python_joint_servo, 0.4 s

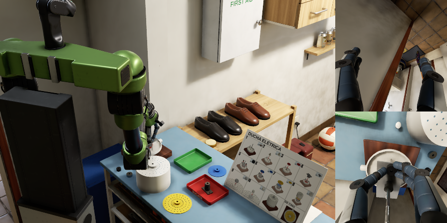R joints -19 15 93 -22 -74 -146, 594 -89 1002, -1 0 -100, -96 27 1, 13, tips 0 -17 144, 12 13 146, -12 14 146. L joints 41 36 77 -30 -114 -46, 531 686 1112, 33 34 -88, -94 6 -33, 126, tips 0 75 145, 12 -74 147, -12 -74 147. Torso joints 771. Base. Camera -994 -765 2129, 82 30 -49, 34 -94 -2
right.servo_j([-0.324, 0.259, 1.616, -0.384, -1.297, -2.552])
right.gripper.move(0.013)
right.move_thumb(0.000, -0.017, 0.144)
right.move_index(0.012, 0.013, 0.146)
right.move_middle(-0.012, 0.014, 0.146)
left.servo_j([0.715, 0.637, 1.335, -0.523, -1.987, -0.803])
left.gripper.move(0.126)
left.move_thumb(0.000, 0.075, 0.145)
left.move_index(0.012, -0.074, 0.147)
left.move_middle(-0.012, -0.074, 0.147)
torso.move(0.771)
base.move(0.000, 0.000, 0.000)

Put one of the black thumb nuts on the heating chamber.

right.servo_j([-0.381, 0.420, 1.378, -0.720, -1.798, -1.648])
right.gripper.move(0.000)
right.move_thumb(0.000, -0.006, 0.140)
right.move_index(0.012, 0.002, 0.142)
right.move_middle(-0.012, 0.005, 0.142)
left.servo_j([0.714, 0.637, 1.334, -0.524, -1.987, -0.802])
